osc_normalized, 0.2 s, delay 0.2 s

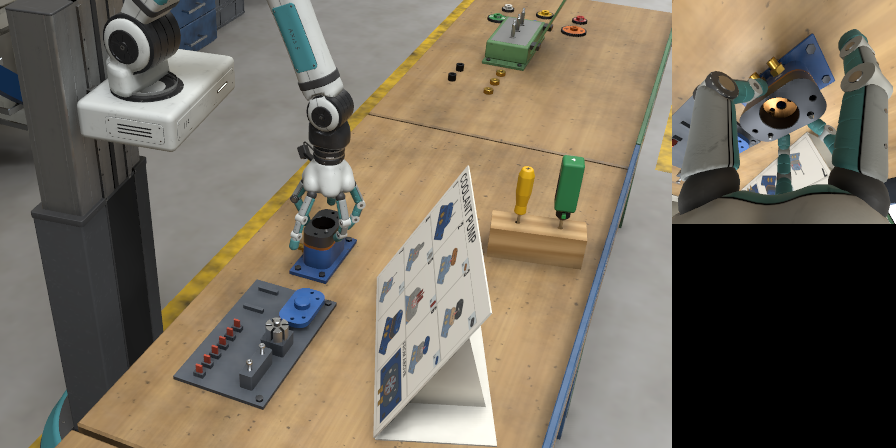R 462 -63 82, 0 0 -100, 99 -13 0, 67, tips 0 -43 147, 89 -29 145, 23 33 146, -24 33 146, -89 -29 145. Base. Camera 853 -1444 1020, -22 81 -55, 96 28 3

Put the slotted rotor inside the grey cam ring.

[0.000, 0.001, 0.051, 0.000, 0.000, 0.000, 0.09, 0.000, 0.000, 0.000, 0.042, -0.013, -0.029, 0.003, 0.004, 0.006, 0.000, 0.000, 0.000, -0.048, -0.020, -0.035, 0.000, 0.000, 0.000]
